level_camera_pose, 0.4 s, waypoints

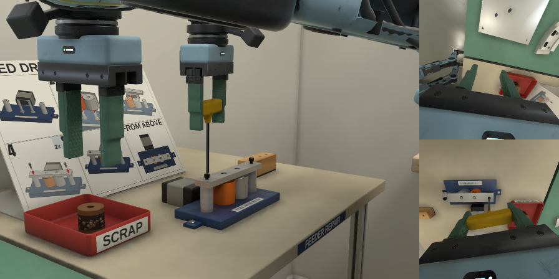R -2 114 784, 0 100 0, -40 0 -92, 79. L -127 108 506, -1 100 1, -81 -1 59, 50. Base. Camera 289, 0 19 98, 100 0 0
R499528446500600500460500408079 L468527376499600501419499559050 B500500500

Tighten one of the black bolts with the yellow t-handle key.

R499529446500600500529500404069 L468527377499600501419499559050
